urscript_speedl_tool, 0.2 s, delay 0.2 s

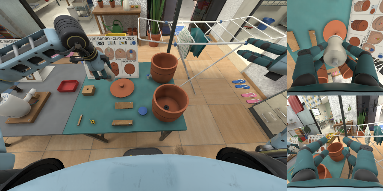R 367 183 321, -48 7 88, 86 26 45, 36, tips 19 -26 131, 19 26 131, -19 26 131, -19 -26 131. L -189 335 363, 4 94 35, -5 -34 94, 31, tips 19 23 130, 19 -24 131, -19 -25 131, -19 24 130. Base. Camera 590, 0 83 55, 100 0 0

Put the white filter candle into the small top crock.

speedl(in_tool([0.000, 0.002, 0.000, 0.00, 0.00, 0.00]), a=5) # right
rq_move(173) # right
set_thumb([0.000, 0.000, 0.000]) # right
set_index([0.000, 0.000, 0.000]) # right
set_middle([0.000, 0.000, 0.000]) # right
set_ring([0.000, 0.000, 0.000]) # right
speedl(in_tool([-0.262, -0.073, -0.019, 0.10, -0.17, -0.03]), a=5) # left
rq_move(218) # left
set_thumb([0.000, 0.000, 0.000]) # left
set_index([0.000, 0.000, 0.000]) # left
set_middle([0.000, 0.000, 0.000]) # left
set_ring([0.000, 0.000, 0.000]) # left
set_base([0.000, 0.000, 0.00])
